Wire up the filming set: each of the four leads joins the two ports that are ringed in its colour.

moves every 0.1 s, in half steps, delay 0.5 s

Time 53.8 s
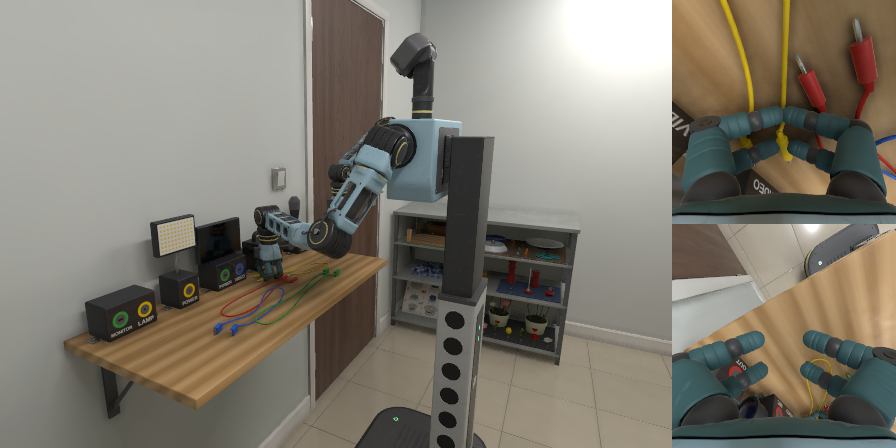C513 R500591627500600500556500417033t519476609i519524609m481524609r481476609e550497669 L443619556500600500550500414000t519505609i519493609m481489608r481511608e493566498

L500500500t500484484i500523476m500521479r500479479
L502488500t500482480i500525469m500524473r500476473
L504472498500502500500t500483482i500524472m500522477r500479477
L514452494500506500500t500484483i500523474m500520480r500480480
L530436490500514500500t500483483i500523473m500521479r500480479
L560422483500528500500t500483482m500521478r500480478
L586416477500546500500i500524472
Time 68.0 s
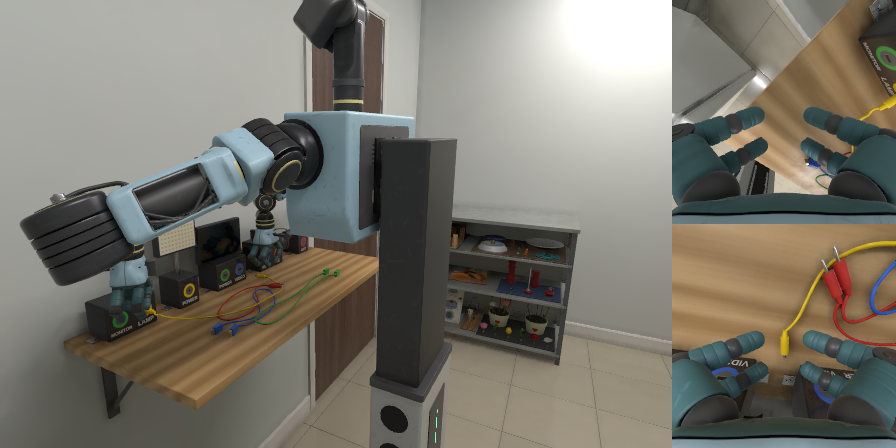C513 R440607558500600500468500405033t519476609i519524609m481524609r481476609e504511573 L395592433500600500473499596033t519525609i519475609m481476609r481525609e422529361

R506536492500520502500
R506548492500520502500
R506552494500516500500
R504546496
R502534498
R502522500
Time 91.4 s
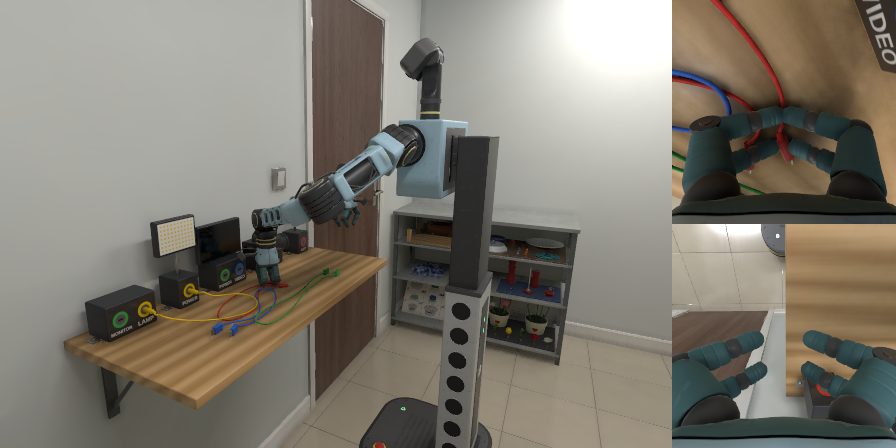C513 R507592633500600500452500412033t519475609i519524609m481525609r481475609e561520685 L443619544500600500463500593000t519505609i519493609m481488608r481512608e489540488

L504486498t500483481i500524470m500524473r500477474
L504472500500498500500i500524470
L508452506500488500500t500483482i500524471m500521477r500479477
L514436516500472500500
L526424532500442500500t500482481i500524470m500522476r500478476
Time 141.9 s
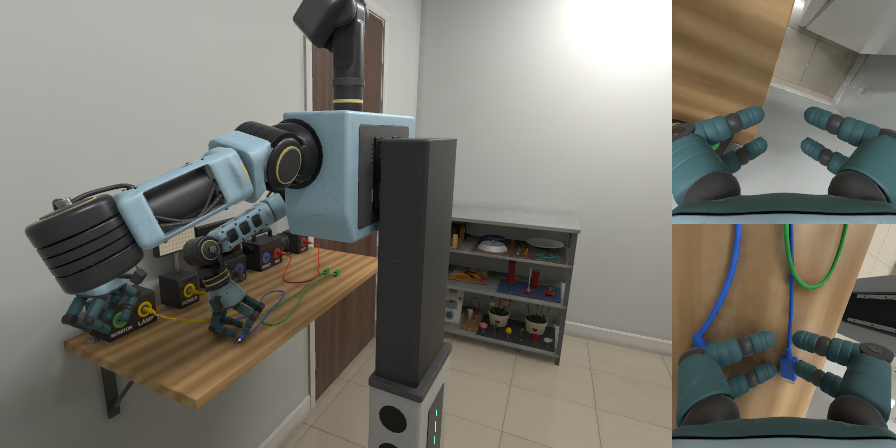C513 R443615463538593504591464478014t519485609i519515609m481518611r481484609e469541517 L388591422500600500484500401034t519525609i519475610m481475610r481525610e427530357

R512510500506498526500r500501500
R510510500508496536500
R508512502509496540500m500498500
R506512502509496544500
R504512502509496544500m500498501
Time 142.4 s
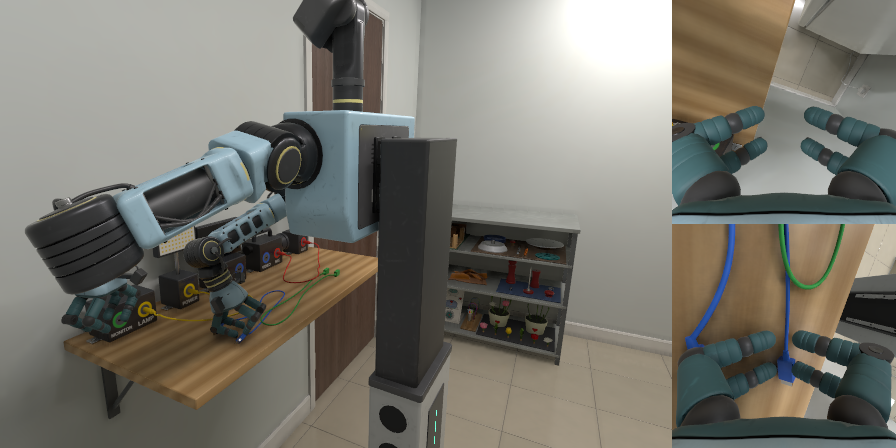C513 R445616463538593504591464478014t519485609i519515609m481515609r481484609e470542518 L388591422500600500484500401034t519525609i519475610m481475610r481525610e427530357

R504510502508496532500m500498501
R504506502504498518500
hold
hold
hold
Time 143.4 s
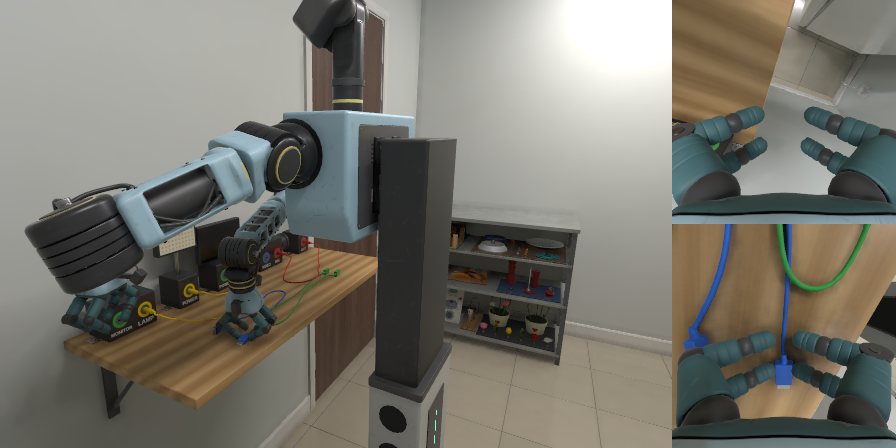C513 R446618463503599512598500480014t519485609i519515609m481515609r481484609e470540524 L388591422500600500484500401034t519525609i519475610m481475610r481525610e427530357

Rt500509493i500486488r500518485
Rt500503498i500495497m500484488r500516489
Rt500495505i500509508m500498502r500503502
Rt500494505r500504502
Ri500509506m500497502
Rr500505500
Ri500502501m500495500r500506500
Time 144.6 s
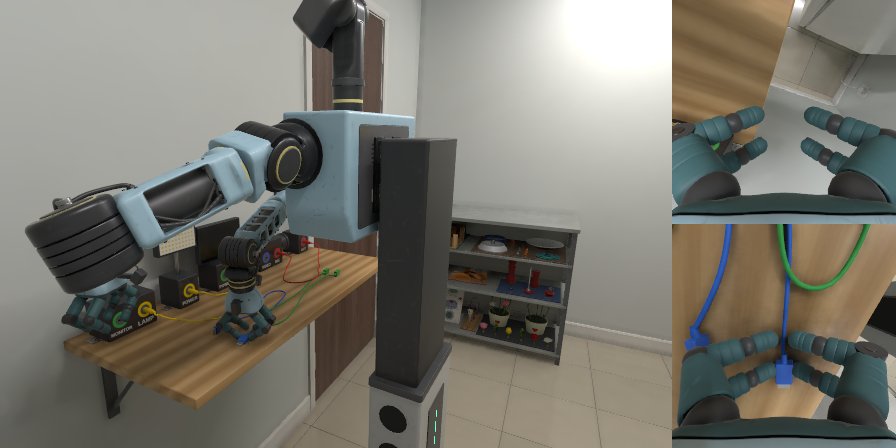C513 R445618463503599512598500480010t519487609i519513609m481515611r481485611e470540525 L388591422500600499484500401034t519525609i519475610m481475610r481525610e427530357

R498470504m500491496r500509496
R488456508
R470454518500504500500m500490494r500510494
R450458529500510500500
R431466549500516500500m500489493r500510493
R423472563500522500500m500489492r500511492
R423474577500528502500m500488492
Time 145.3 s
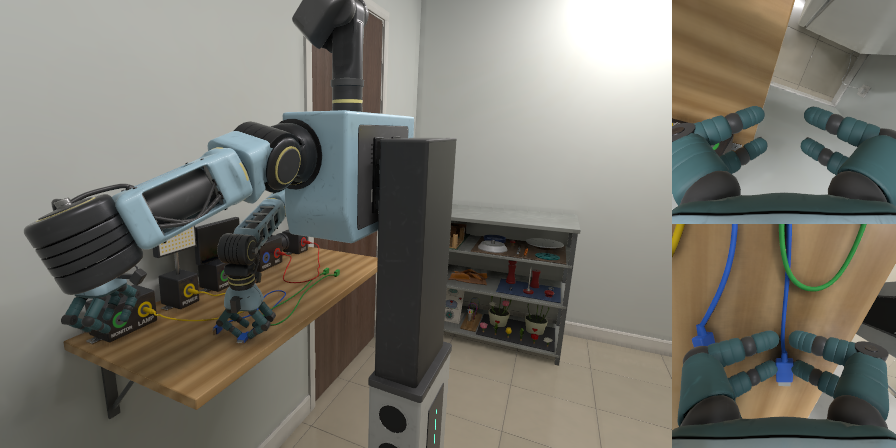C513 R445614463503599512598500480008t519488609i519512609m481515612r481485612e469538525 L388592422500600500484500401034t519525609i519475610m481475610r481525610e427530357

R433474587500536502500m500488491r500511491
R459470603500548502500m500487491
R489468618502560502500m500487490r500512490
R516466630502572500500m500487490
R532464636500578500500r500513490
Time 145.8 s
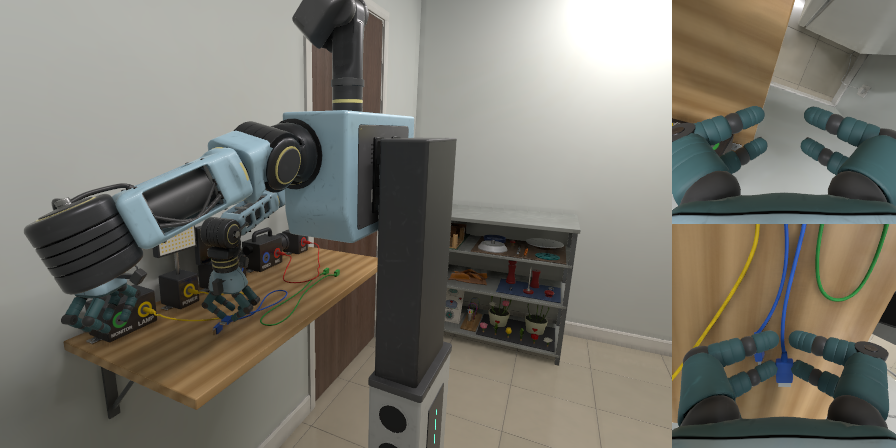C513 R432607472505599512595499470008t519488609i519512609m481515612r481486612e469534529 L388592422500600500484500401034t519525609i519475610m481475610r481525610e427529357

R542466641500582500500m500486489r500513490
R550470641500584500500r500514489
R560480641502586500500m500486489
R568488641502586498500m500486488
R574492641500584498500r500515488
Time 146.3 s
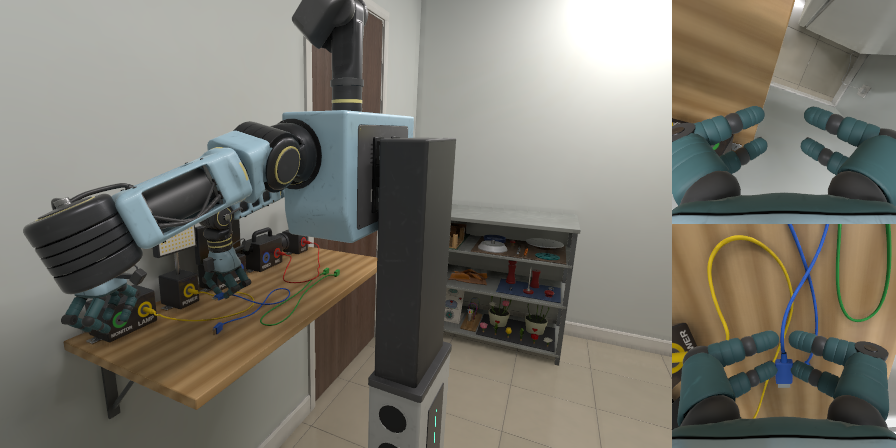C513 R429601495508599509576500434008t519488609i519512609m481514611r481485611e475530545 L388591422500600500484500401034t519525609i519475610m481475610r481525610e427529357

R576496641500584498500m500485488
R576496641500584500500m500485488
R576498639502582498500r500516487
R572506635500576498500m500484487
R564514631500566498500
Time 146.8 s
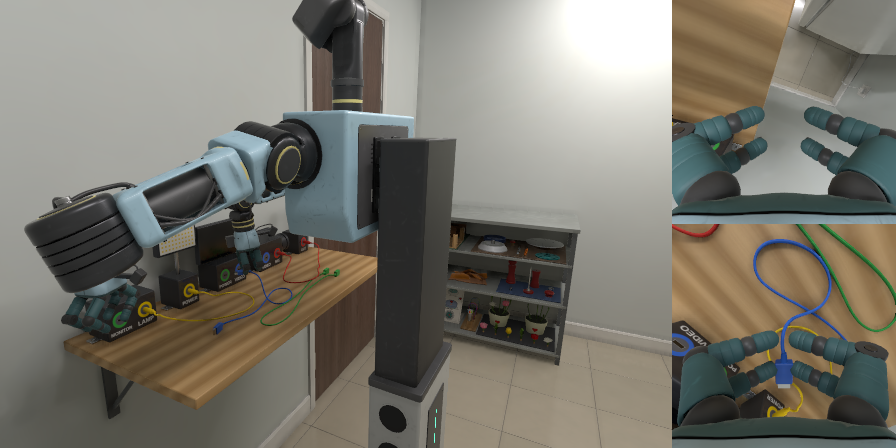C513 R440597522511599503528500404008t519488609i519512609m481514610r481485610e494528565 L388591422500600500484500401034t519525609i519475610m481475610r481525610e427529357

R556524625502556500500r500517487
R545532615502546500500m500483486r500517486
R523538594502534500500
R501542572502522500500
R483538548m500482485r500518485e476508496
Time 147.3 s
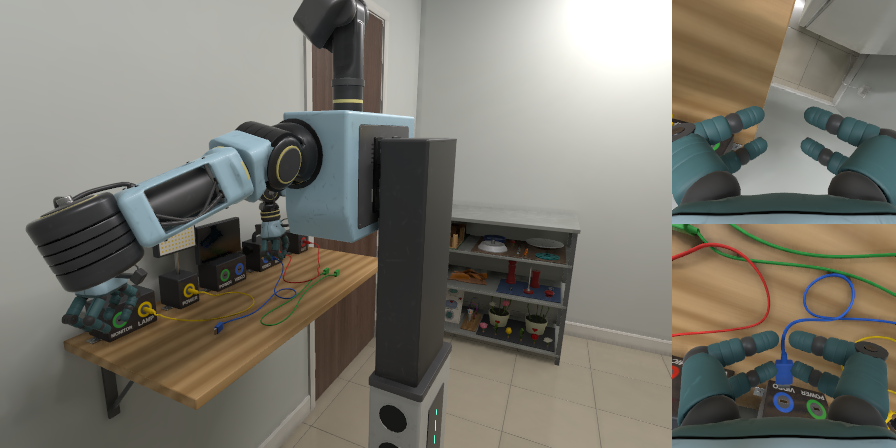C513 R454598549512599496475500403008t519488609i519512609m481514610r481486610e518525575 L388591422500600500484500401034t519525609i519475610m481475610r481525610e427529357

R480532530
R484520514
Rr500519484
Rm500481484
hold
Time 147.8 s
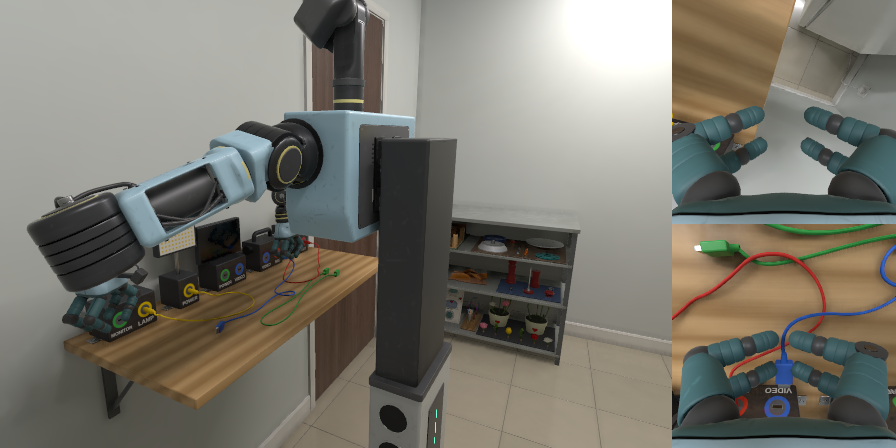C513 R458605567511599494453500412008t519488609i519512609m481514610r481486610e524525575 L388591422500600499484499401034t519525609i519475610m481475610r481525610e427529357

R502500500500500500500
Rm500480483r500520483
hold
hold
R494498504500500502500r500521482
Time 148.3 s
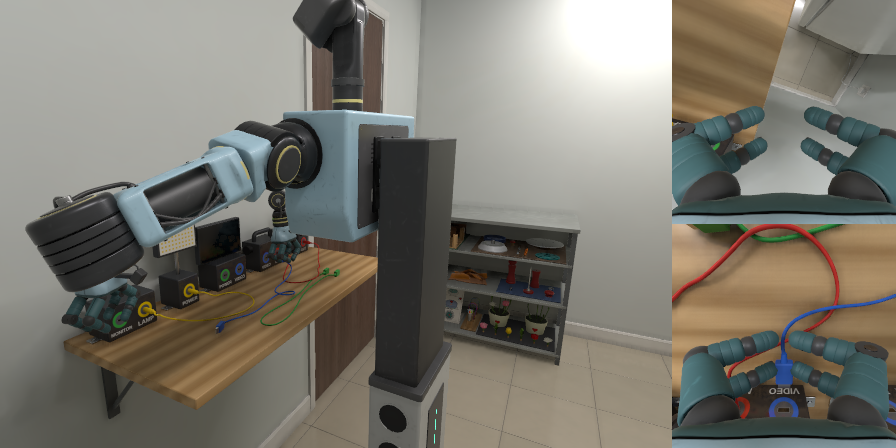C513 R456608569511599495453500412008t519488609i519512609m481514610r481486610e521526575 L388591422500600499484499401034t519525609i519475610m481475610r481525610e427529357

R484498508502500504500m500479482
R470500516502500506500
R462500522504500506500r500521481
R460500521502500506500m500478481
R466500520r500522481
R474500516r500522480
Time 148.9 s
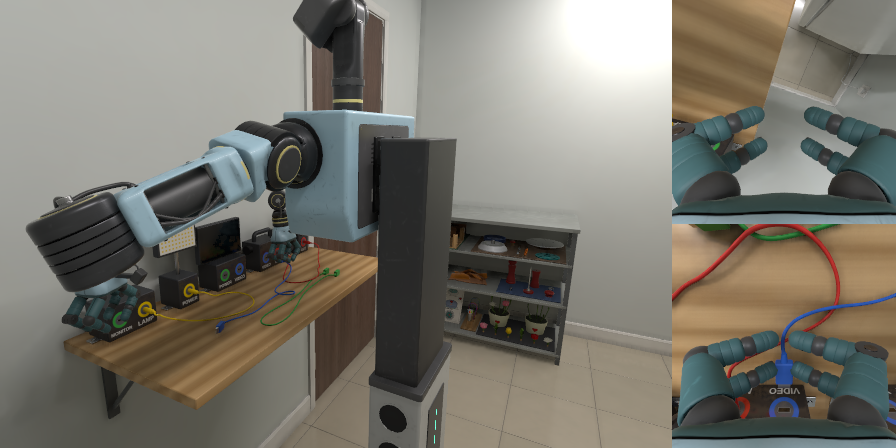C513 R455608569510599495453500412008t519488609i519512609m481514610r481486610e521526575 L388591422500600499484499401034t519525609i519475610m481475610r481525610e427529357

R480500512502500502500m500478480
R486500508
R488498508m500477480r500523479
Rm500477479
hold
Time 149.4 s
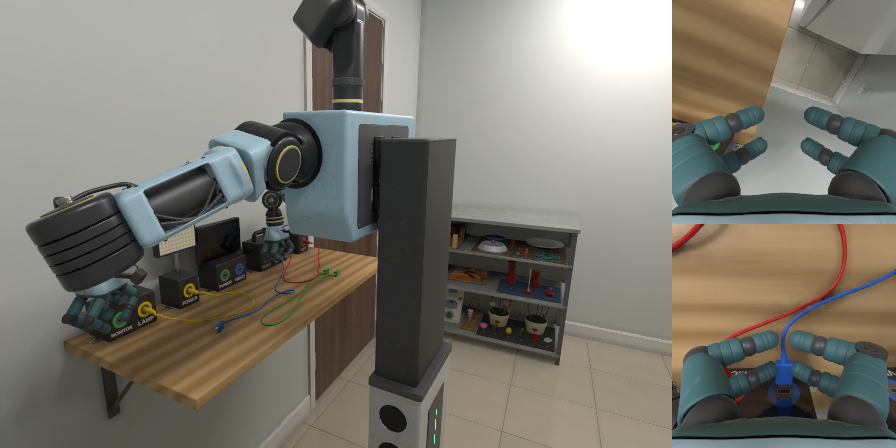C513 R447608573507600496453500412008t519488609i519512609m481514610r481486610e516527574 L388591422500600499484499401034t519525609i519475610m481475610r481525610e427529357

hold
Rr500523478
Rm500476478r500524478
hold
hold
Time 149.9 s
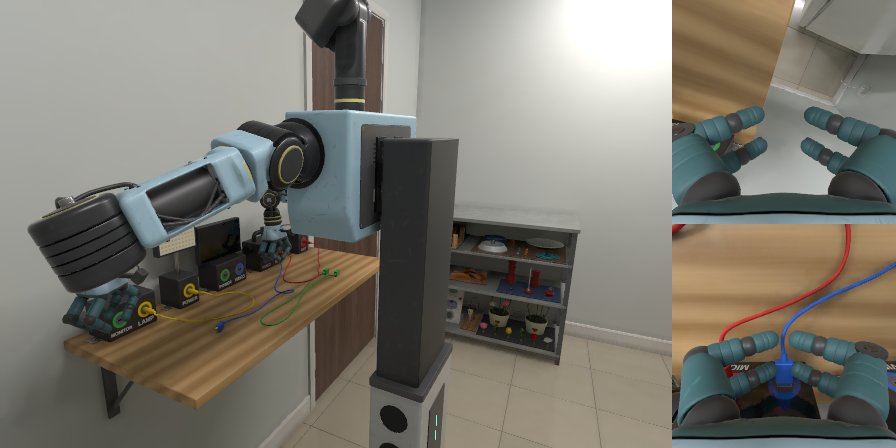C513 R446608574507600496453500412008t519488609i519512609m481514610r481486610e514527573 L388591422500600500484500401034t519525609i519475610m481475610r481525610e427530357

hold
hold
Rr500523477
Rm500476477
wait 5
R492500504r500523476
R490500506
Rm500476476
R488500508
R486500508
R484502510
R482502510
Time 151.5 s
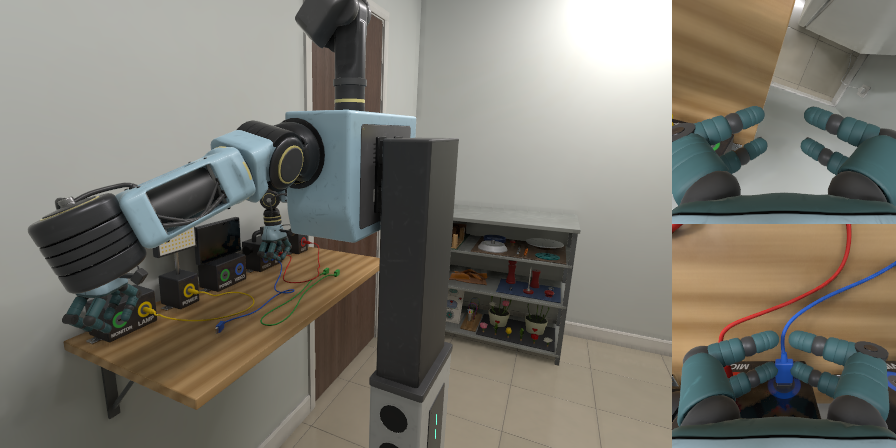C513 R446608574507600497453500412008t519488609i519512609m481514610r481486610e514528573 L388591422500600500484500401034t519525609i519475610m481475610r481525610e427530357

hold
R486502508
hold
hold
hold
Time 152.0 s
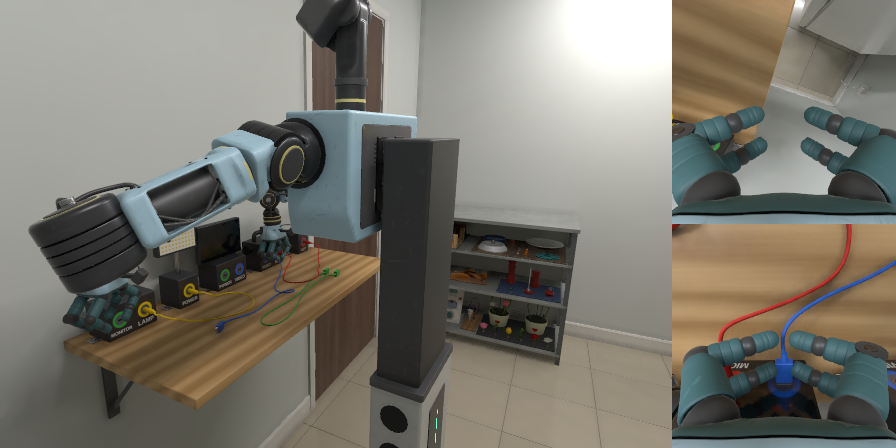C513 R445608574506600497453500412008t519488609i519512609m481514610r481486610e513528573 L389591422500600500484500401034t519525609i519475610m481475610r481525610e427530357

hold
R492500506t500488500i500512500m500486481r500514481
R494500504t500487500i500513500m500488482r500512482
R498500502m500490483r500510483
R500496500i500506500m500491486r500508486
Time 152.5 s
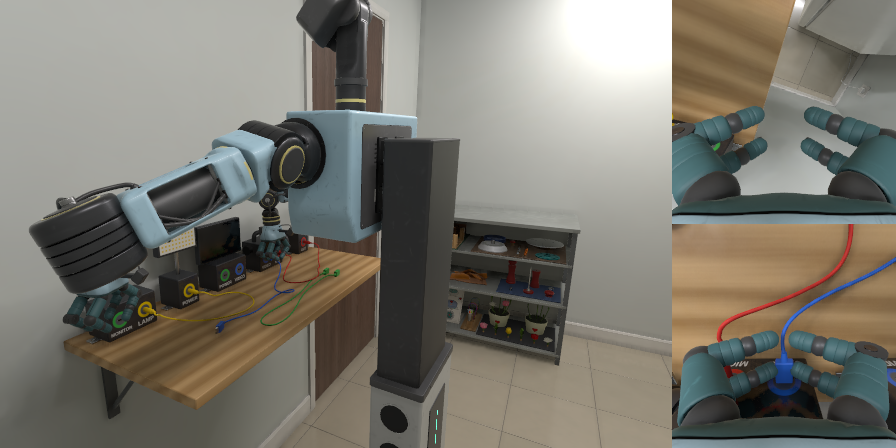C513 R445608575506600497453500412008t519488609i519512609m481514610r481486610e512528572 L389591422500600500484500401034t519525609i519475610m481475610r481525610e427530357

Rm500492489r500507489
Rm500494492r500506492
Rm500495494r500505494
R500490500m500497496r500503496
R504486498m500498498r500502498
R514482494m500501499r500499499
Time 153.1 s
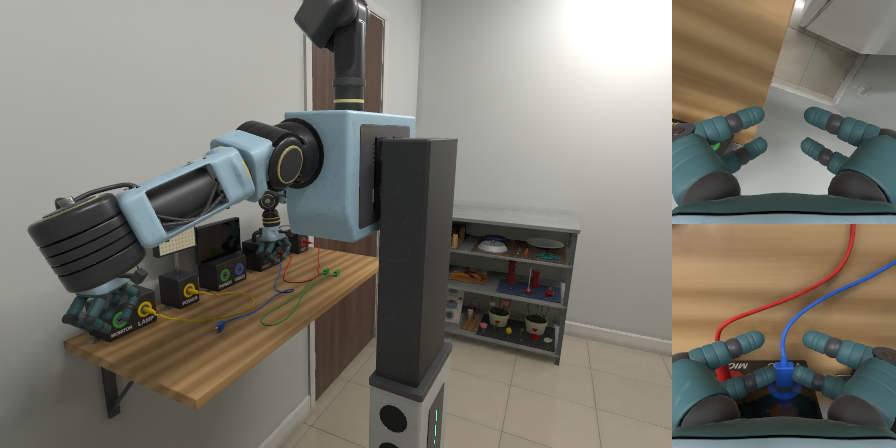C513 R445609575507600496453500412033t519475609i519524609m481515603r481485603e513528573 L388591422500600499484499401034t519525609i519475610m481475610r481525610e427530357

R530468484500500502500m500507504r500494504
R548456473502498506500m500510506r500491506
R561452449504490510500m500509506r500491506
R561456423506478512500
R533470390504454510500m500503502
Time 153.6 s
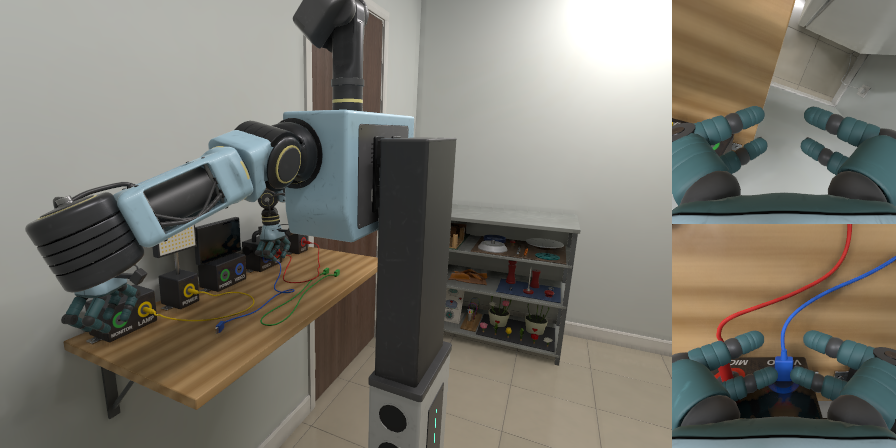C513 R445607575507600497453500412034t519475609i519525609m481514603r481486603e514527573 L388592422500600499484500401034t519525609i519475610m481475610r481525610e427529357

R500482364502432506500
R468492346500414502500e432514489
R452496337498404500500e402518481
R446498335498402500500e388520471
R448498335498400500500e381522458
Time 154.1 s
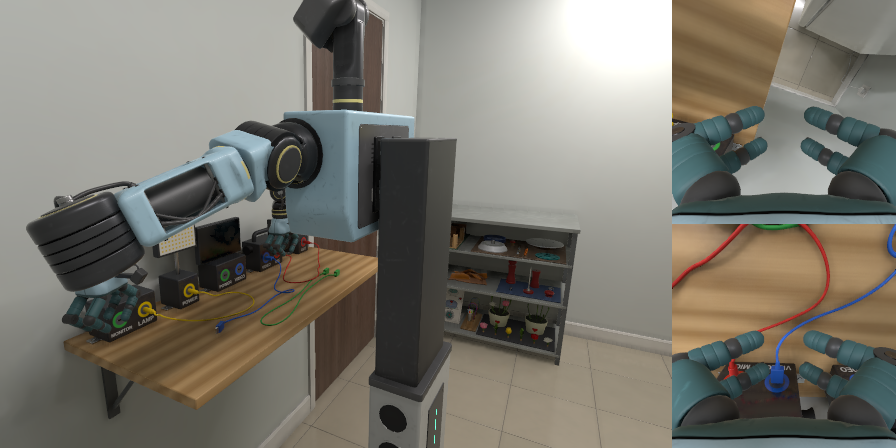C513 R454599564501600500462500408034t519475609i519525609m481524609r481476609e526523576 L388591422500600499484499401034t519525609i519475610m481475610r481525610e427529357

R448498335500400500500e377522446
R448498335500400500500e373516434
R446498333498400500500
R446498335498400500500
R448502339498402502500
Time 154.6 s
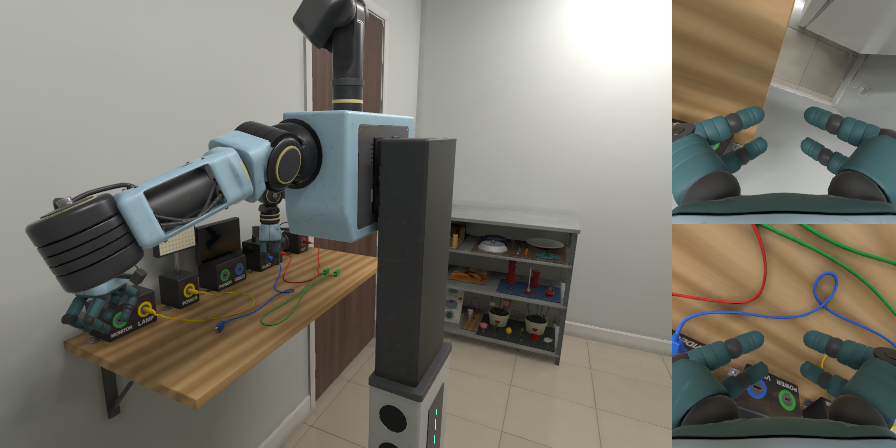C513 R445599533500600500523500403034t519475609i519525609m481524609r481476609e509526572 L388592422500600499484499401034t519525609i519475610m481475610r481525610e427529357

R450508345498406502500
R456522359498416502500
R462534378498428502500
R471540406498444502500
R479536432498458502500
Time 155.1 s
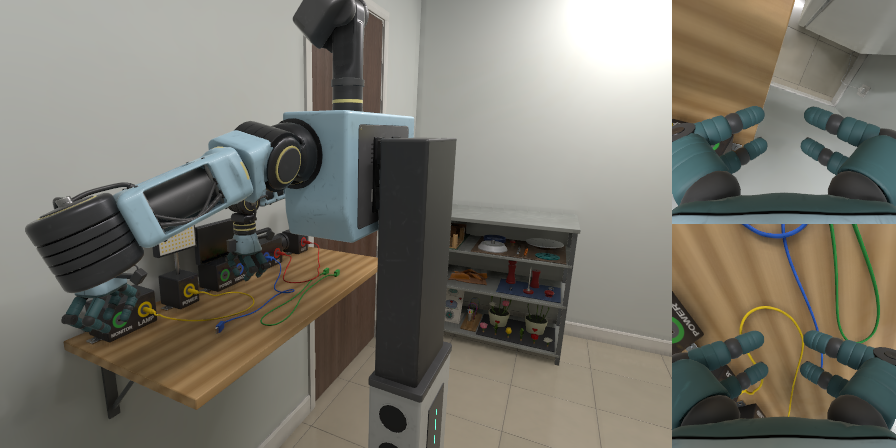C513 R434599501501600500579499439034t519475609i519525609m481524610r481476609e484529557 L388592422500600499484499401034t519525609i519475610m481475610r481525610e427529357

R489526460498474502500
R496514480
hold
hold
R502500500500500502500
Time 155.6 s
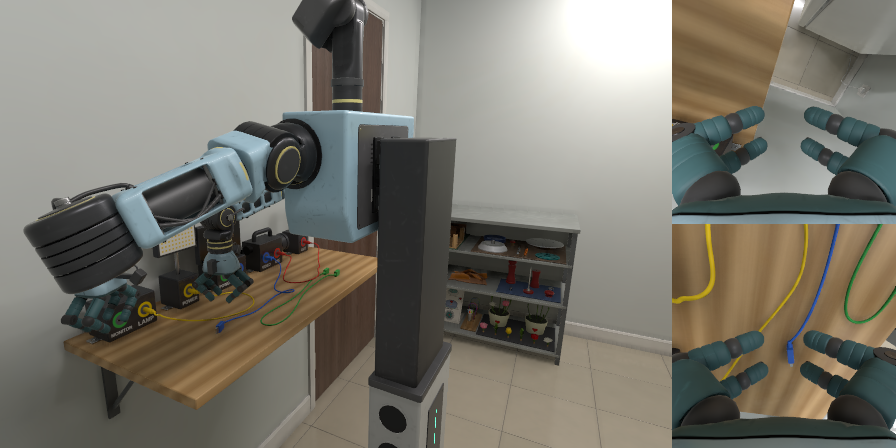C513 R426604478501600500598499482034t519475609i519525609m481524610r481476609e471532538 L388592422500600499484499401034t519525609i519475610m481475610r481525610e427529357

hold
hold
R502508502502502488500t500505500i500495500m500495500r500505500
R502516504506504474500
R502526504508504462500t500505500i500495500m500495500r500505500
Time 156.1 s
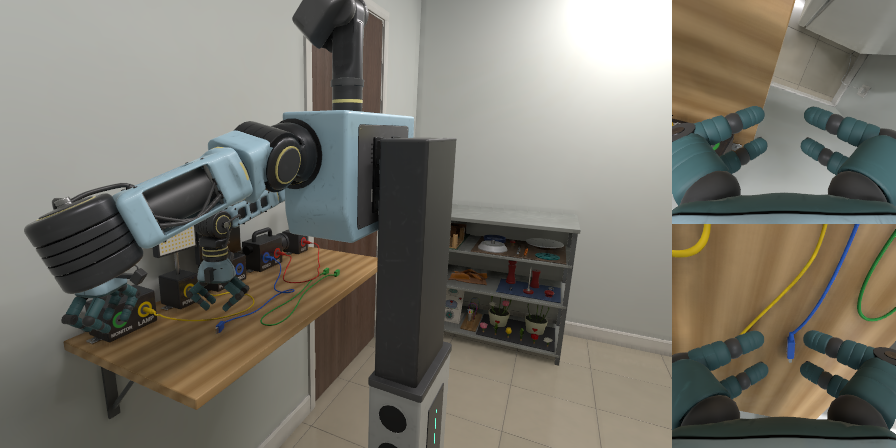C513 R425606476501600500599499488034t519475609i519525609m481524610r481476609e471533535 L388591422500600499484500401034t519525609i519475610m481475610r481525610e427529357

R502530502509506458500t500505500i500495500m500495500r500505500
R502530502509506456500t500505500i500495500m500495500r500505500
R502526502509508460500t500502499i500497499m500497498r500503499
R506518500506506470500t500507495i500489493m500488492r500512493
Rt500503499i500496498m500496498r500504498
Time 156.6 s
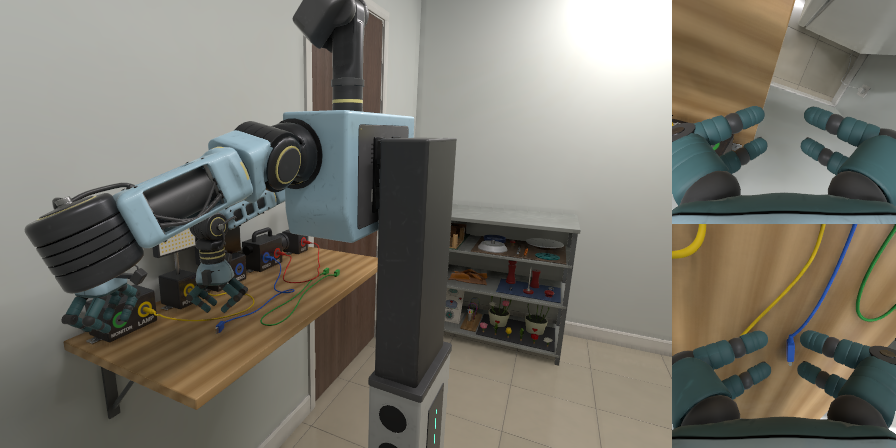C513 R425609476511599502598490486025t519480609i519521609m481520609r481480609e469534530 L388591422500600499484499401034t519525609i519475610m481475610r481525610e427529357

Rt500506497i500491495m500491495r500509495
R504500502t500498503i500503504m500504504r500495504
Rr500495503
Rm500506504r500494504
hold
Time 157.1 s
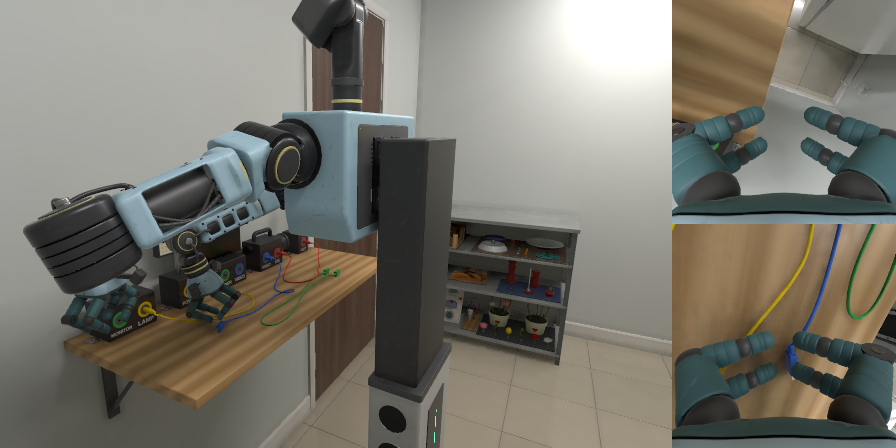C513 R426613476535593506592467481009t519487606i519512605m481511605r481489606e467537514 L388592422500600499484500401034t519525609i519475610m481475610r481525610e427529357

hold
R504500500500498502500i500501500
hold
hold
hold
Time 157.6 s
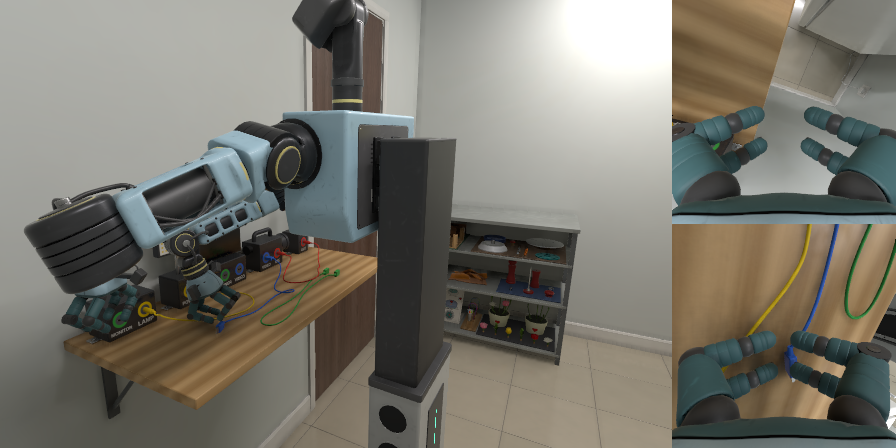C513 R426614476536593506592466481013t519485609i519514609m481514609r481485609e467537513 L388592422500600500484500401034t519525609i519475610m481475610r481525610e427529357

hold
R502504502498502500500
R502508502
R504508502
R508506502
R510506500
R512504500m500500502
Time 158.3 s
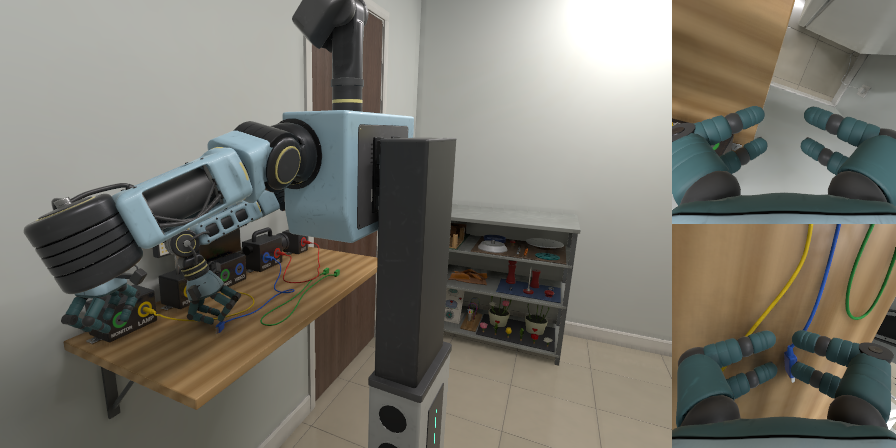C513 R426614476535593506592467482014t519485609i519515609m481515609r481485609e467537514 L388592422500600500484500401034t519525609i519475610m481475610r481525610e427529357

R516504500500500498500
R518504500500500496500
R520506498500500494500m500503504
R520508498500500494500m500504505
R518510498502500498500m500504506
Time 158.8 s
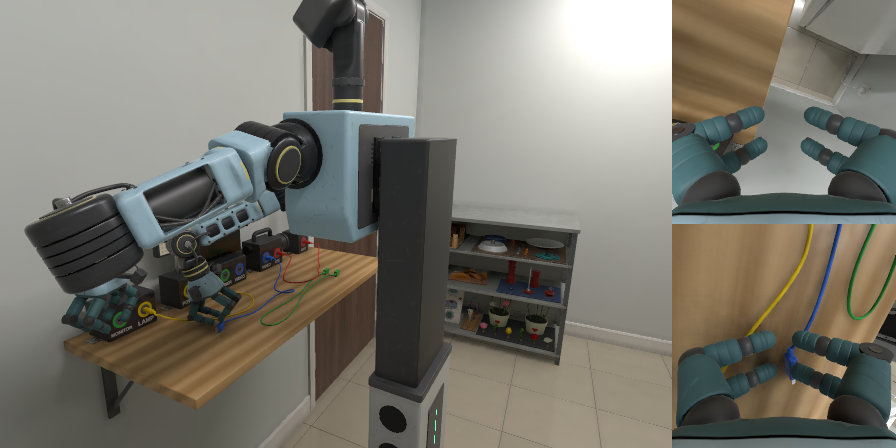C513 R426615476535593505592466482014t519485609i519515609m481514607r481485609e467537514 L388592422500600499484500401034t519525609i519475610m481475610r481525610e427529357

R516510500502500502500
R514510500504498514500
R512510500506498524500
R512508500508496534500m500498500
R512508500507496542500m500498499
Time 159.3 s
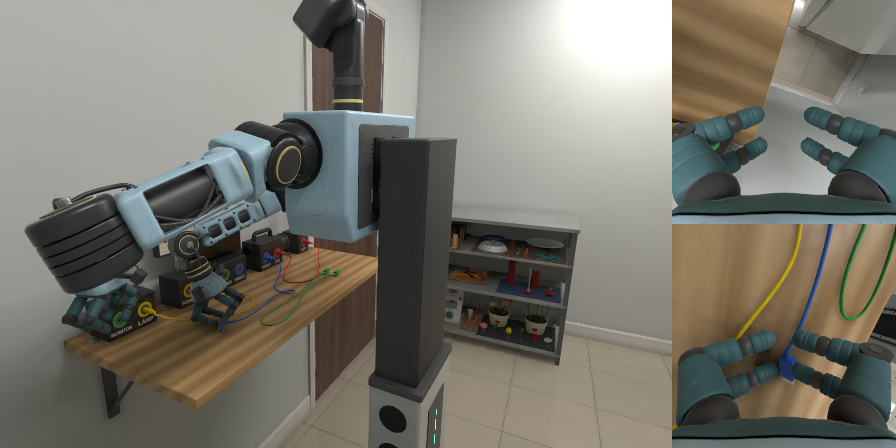C513 R429615476538592504591464482014t519485609i519515609m481517610r481485609e467538515 L388591422500600499484500401034t519525609i519475610m481475610r481525610e427529357

R510508500505494544500
R508508500505494544500m500497498
R506506500504496532500m500497498
Rm500497498
R504504500
